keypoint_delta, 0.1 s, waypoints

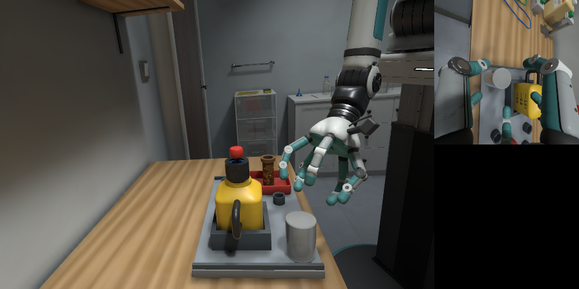R 170 251 462, -52 73 -44, -64 0 76, 101, tips 0 -59 146, 56 -18 147, 34 47 146, -34 47 146, -56 -18 146. Camera 415, -3 30 95, 100 9 0

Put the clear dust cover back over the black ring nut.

R497538497503500498498501506t500499500i500500500m500501500r500500500l500500500
